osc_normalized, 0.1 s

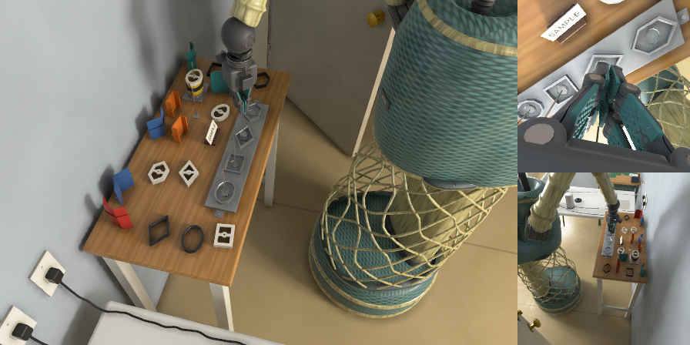R 575 -116 984, 0 0 -100, -94 -34 0, 2. Base. Camera 663 744 1811, -10 -59 -80, -99 15 1

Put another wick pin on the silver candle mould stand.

[-0.001, 0.003, -0.018, 0.000, 0.000, 0.000, 1.00, 0.000, 0.000, 0.000]
